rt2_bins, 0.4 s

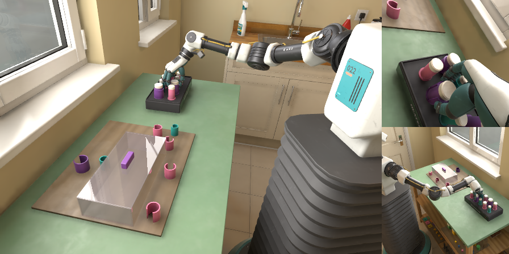R 446 -635 95, 1 -1 -100, 95 32 0, 40, tips 15 18 124, 24 73 125, 6 73 125, -10 43 56, -22 41 51. Base. Camera 566 510 616, -15 -82 -55, -99 15 5

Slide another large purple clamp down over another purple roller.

0 128 128 127 128 128 128 190 127 128 128 128 128 128 128 128 128 128 128 128 128 128 128 128 128 128
